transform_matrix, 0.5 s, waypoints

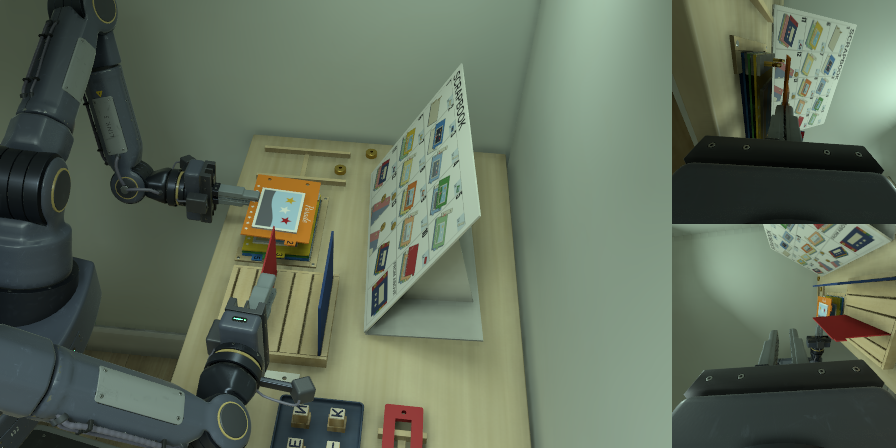R 493 113 216, -9 100 0, 0 0 -100, 15. L 324 461 56, 98 19 -7, 7 1 100, 1. Base. Camera 784 -551 966, -21 72 -66, 95 30 2
right matrix: 0.996 0.001 -0.091 0.493 0.091 0.000 0.996 0.113 0.001 -1.000 -0.001 0.216; gripper: 0.015
left matrix: -0.188 0.067 0.980 0.324 0.982 0.012 0.188 0.461 0.001 0.998 -0.068 0.056; gripper: 0.001
base: 0.000 0.000 0.000

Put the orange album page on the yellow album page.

left matrix: -0.197 0.068 0.978 0.325 0.980 0.015 0.197 0.461 -0.001 0.998 -0.069 0.036; gripper: 0.000
